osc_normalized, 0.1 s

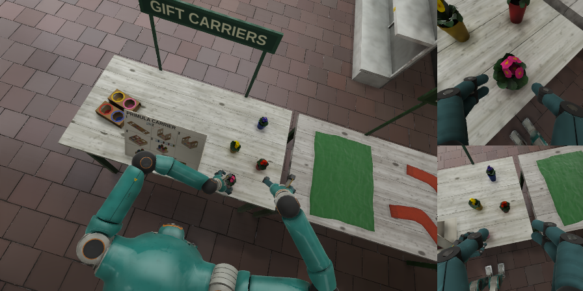R 466 -361 361, 54 -8 -84, -16 -99 -1, 72, tips 0 -45 145, 12 44 147, -12 44 147. L 481 -177 82, 40 -38 -84, -70 -72 -1, 73, tips 0 45 145, 12 -44 147, -12 -44 147. Base. Camera 185 -64 1240, 39 -1 -92, 27 -96 12

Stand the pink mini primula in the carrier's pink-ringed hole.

[0.000, 0.000, 0.000, 0.000, 0.000, 0.000, -0.15, 0.000, 0.000, 0.000, 0.000, 0.000, 0.000, 0.000, 0.000, 0.000, 0.032, -0.030, -0.026, 0.000, 0.000, 0.000, -0.16, 0.000, 0.000, 0.000, 0.000, 0.000, 0.000, 0.000, 0.000, 0.000, 0.000, 0.000, 0.000]
